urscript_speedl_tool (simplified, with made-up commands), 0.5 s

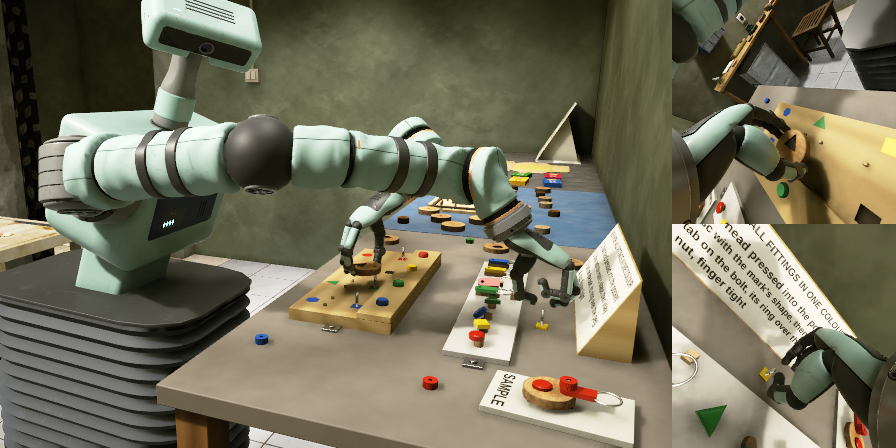R 283 287 729, 0 100 0, 93 0 -38, 7, tips 14 25 90, 15 53 91, 5 37 62. L 46 262 849, 0 100 0, 72 0 70, 46, tips 13 -11 104, 20 -69 106, 5 -70 105. Base. Camera 1118, 0 23 97, 100 -1 0

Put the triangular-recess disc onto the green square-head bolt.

right: speedl(in_tool([0.003, -0.002, 0.001, 0.00, 0.00, 0.00]), a=5)
right: rq_move(233)
right: set_thumb([0.000, 0.000, 0.000])
right: set_index([0.000, 0.000, 0.000])
right: set_middle([0.000, 0.000, 0.000])
left: speedl(in_tool([0.000, 0.001, -0.001, 0.00, 0.00, 0.00]), a=5)
left: rq_move(155)
left: set_thumb([0.000, 0.000, 0.000])
left: set_index([0.000, 0.000, 0.000])
left: set_middle([0.000, 0.000, 0.000])
set_base([0.000, 0.000, 0.000])
